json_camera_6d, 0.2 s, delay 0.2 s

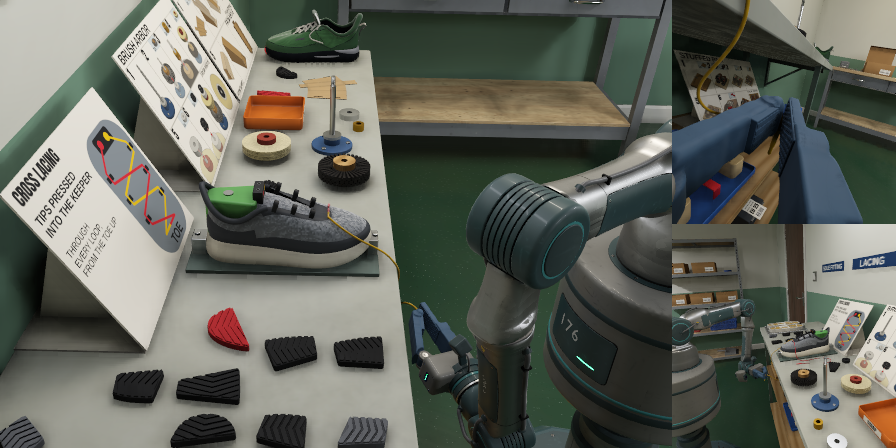R 147 156 1161, -39 -61 69, 91 -13 40, 3. Base. Camera 1502, 2 -84 -54
{"arm": {"position": [0.147, 0.156, 1.161], "rotation": [0.157, -0.779, -0.607, 0.907, -0.130, 0.402], "gripper": 0.003}, "base": [0.000, 0.000, 0.000]}

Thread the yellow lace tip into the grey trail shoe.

{"arm": {"position": [0.150, 0.067, 1.113], "rotation": [0.178, -0.814, -0.554, 0.939, -0.029, 0.344], "gripper": 0.001}, "base": [0.000, 0.000, 0.000]}
